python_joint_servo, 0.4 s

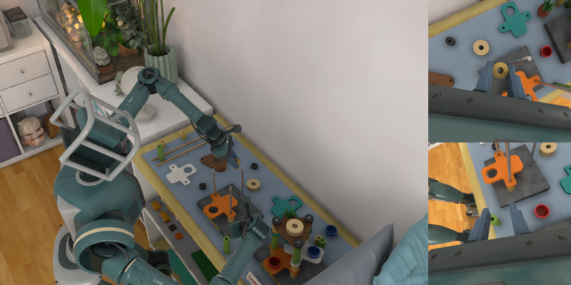R joints 76 43 -77 94 -62 68 -60, 460 -66 176, -17 69 -70, 97 23 0, 34. L joints 118 50 -118 114 -100 57 50, 515 190 209, 48 -14 -87, -28 -96 0, 24. Torso joints 322. Base. Camera 250 -1042 1480, 11 73 -68, 98 -18 -3
right.servo_j([1.332, 0.745, -1.347, 1.634, -1.073, 1.195, -1.051])
right.gripper.move(0.034)
left.servo_j([2.057, 0.880, -2.058, 1.985, -1.737, 0.995, 0.881])
left.gripper.move(0.024)
torso.move(0.322)
base.move(0.000, 0.000, 0.000)

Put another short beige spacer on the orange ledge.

left.servo_j([2.125, 0.706, -1.982, 2.034, -1.676, 1.079, 1.080])
left.gripper.move(0.020)
